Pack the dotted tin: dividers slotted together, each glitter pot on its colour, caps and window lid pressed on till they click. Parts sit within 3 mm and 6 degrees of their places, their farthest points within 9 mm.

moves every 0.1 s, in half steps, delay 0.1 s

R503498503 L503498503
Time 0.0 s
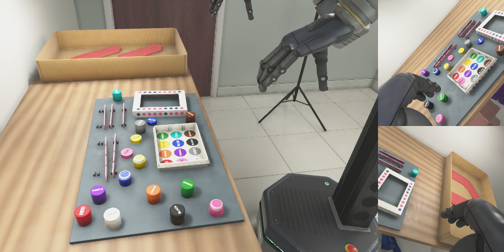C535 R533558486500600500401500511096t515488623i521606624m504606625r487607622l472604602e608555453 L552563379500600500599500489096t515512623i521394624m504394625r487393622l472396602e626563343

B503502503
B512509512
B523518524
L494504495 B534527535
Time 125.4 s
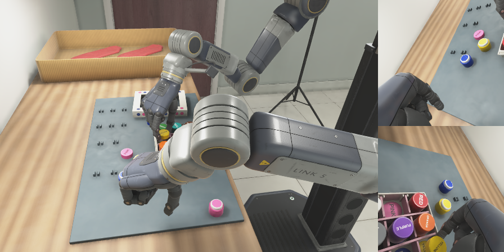C535 R485614406500600500443500418015t515526624i515567625m507545563r490543555l478542551e546604472 L487600335500600501586500450024t515480624i515426625m507456574r490459566l479461560e583569314

Rt500497500i500503500
Rt500496500i500504500
Rt500496500i500505500m500499505r500498504l500499503
Ri500503500m500498507
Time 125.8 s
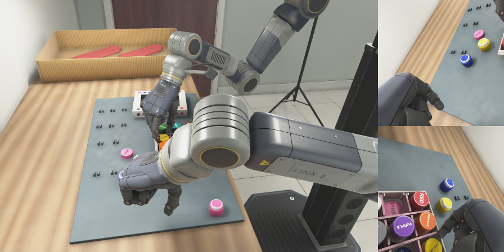C535 R484615406500600500443500418020t515523624i515571625m507545563r490543555l478542551e546604472 L487600335500600501586500450024t515480624i515426625m507456574r490459566l479461560e583569314

R502496501t500498500m500498508r500498507l501498506 L502498504t500499500i500502500
R502484501m499500506l500499503 L500500516i500501500
R502466504498498499500r500500503 L500500534
R499444517498492499500m500501502r500500502l500500502 L498502558499502502500
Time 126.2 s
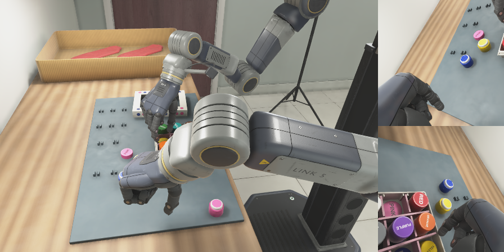C535 R484614405500600500443500418023t515520624i515574625m507543572r490541562l479540556e546604472 L487600336500600501586500450023t515479624i515427625m507456574r490459566l479461560e582569314

R494430535499486502500r500500502l500500503 L496504580e482504509
R491438555499476502500m500500501l501500502 L496506595500502500500e475502511
R488456571497468500500r500500502l501500502 L496506604502504501500e470504514
R484478578497464500500 L496506607
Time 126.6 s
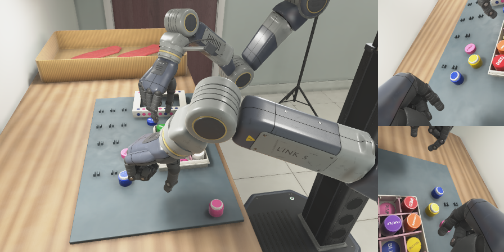C535 R483601412499600499452499412024t515520624i515574625m507544573r490541564l478539558e540599473 L486601351499600500586501449022t515479624i515427625m507456574r490459566l479461560e579570315

R486492579497464500500r500499501 L496506604500504503500
R486498579497464500500 L495506603
R486500579497464500500 L495506603500502500500e453498528
R484500578497464500500 L496506604500504500500e451496530
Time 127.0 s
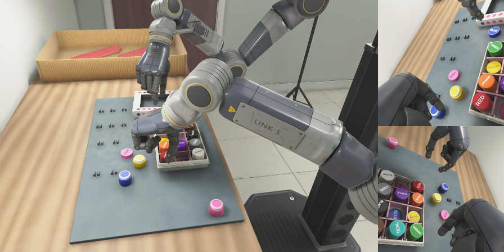C535 R480598429500600497477497403024t515520624i515574625m506543574r490540566l479539559e536597481 L485603374498600501584502446022t515479624i515427625m507456574r490459566l479461560e571572320

R485500577497464500500 L496506604502504501500e449498536
R487502575497464500500e477472543 L495506605502504501500e448500540
R486504569497468500500e479470553 L495506603e449498546
R490508552497476500500e484476544 L497512594500502503500e454502545
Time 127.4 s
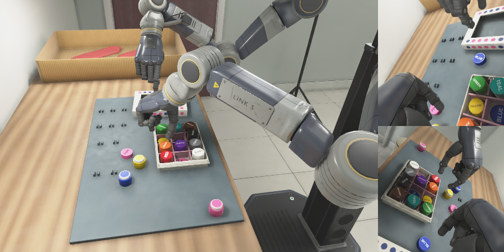C535 R476599445501600494505494400024t515520624i515574625m506543574r490540566l479539559e532592489 L483605397498600501583502444022t515479624i515427625m507456574r490459566l479461560e560571328

R496508533498486499500e491484526 L498516580500502503500e462504542
R500504516500494500500e495492512 L500518552502502501500
L501518527
R503500497 L501512508
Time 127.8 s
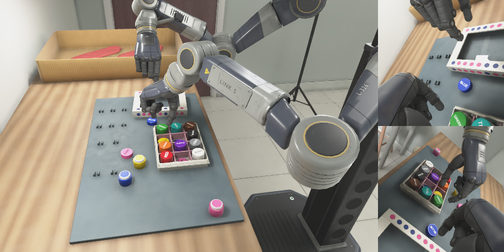C535 R475600454502600492517492402024t515520624i515574625m506543574r490540566l479539559e530589496 L483608414497600501582503443022t515479624i515427625m507456574r490459566l479461560e552571336

hold
hold
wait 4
R504500498
hold
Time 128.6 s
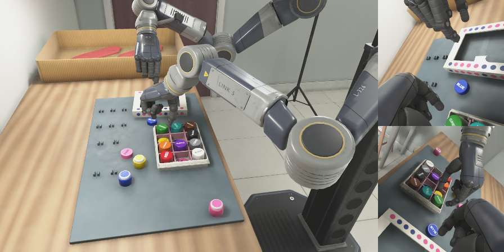C535 R475600453501600493517493402024t515520624i515574625m506543574r490540566l479539559e530589496 L482610415497600502582503443022t515479624i515427625m507456574r490459566l479461560e552572337

hold
hold
L504510501
L504520501
